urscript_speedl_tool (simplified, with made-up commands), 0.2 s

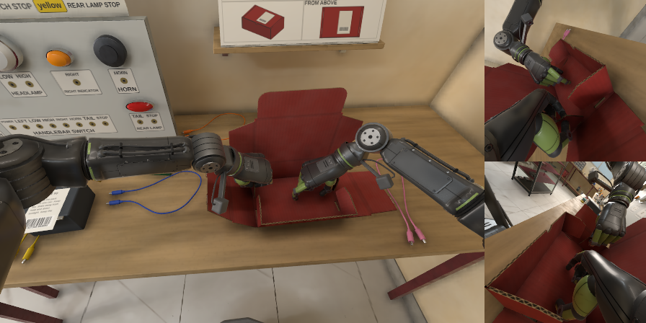R 190 532 359, -3 100 2, -99 -3 -13, 40, tips 10 11 119, 15 88 122, 6 44 74, -10 40 66, -21 40 60. L 33 503 377, -2 94 35, -100 1 -8, 0, tips 17 -37 106, 19 -51 107, 7 -45 62, -10 -43 56, -22 -42 51. Base. Camera 545, 0 73 68, 100 0 0

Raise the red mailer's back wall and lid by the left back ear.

right: speedl(in_tool([0.000, 0.000, 0.000, 0.00, 0.00, 0.00]), a=5)
right: rq_move(137)
right: set_thumb([0.003, 0.005, -0.005])
right: set_index([0.000, 0.000, 0.000])
right: set_middle([0.000, 0.000, 0.000])
right: set_ring([0.000, 0.000, 0.000])
right: set_little([0.000, 0.000, 0.000])
left: speedl(in_tool([0.000, 0.000, 0.000, 0.00, 0.00, 0.00]), a=5)
left: rq_move(255)
left: set_thumb([0.000, 0.000, 0.000])
left: set_index([0.000, 0.000, 0.000])
left: set_middle([0.000, 0.000, 0.000])
left: set_ring([0.000, 0.000, 0.000])
left: set_little([0.000, 0.000, 0.000])
set_base([0.000, 0.000, 0.00])
